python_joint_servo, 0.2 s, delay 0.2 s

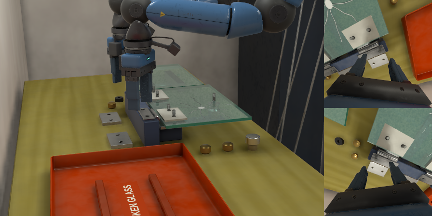R joints -13 18 81 0 -99 -22, 538 -110 108, 1 0 -100, -58 82 0, 63. L joints -13 18 81 0 -99 -22, 537 113 108, 0 0 -100, 57 82 0, 63. Torso joints 845. Base. Camera 739 1279 454, -20 -93 -30, -97 22 -3
right.servo_j([-0.227, 0.319, 1.416, -0.001, -1.729, -0.388])
right.gripper.move(0.063)
left.servo_j([-0.220, 0.317, 1.419, 0.001, -1.731, -0.388])
left.gripper.move(0.063)
torso.move(0.845)
base.move(0.000, 0.000, 0.000)

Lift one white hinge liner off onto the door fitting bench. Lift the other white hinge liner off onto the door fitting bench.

right.servo_j([-0.217, 0.243, 1.524, -0.002, -1.766, -0.686])
left.servo_j([-0.212, 0.240, 1.528, -0.005, -1.767, -0.686])
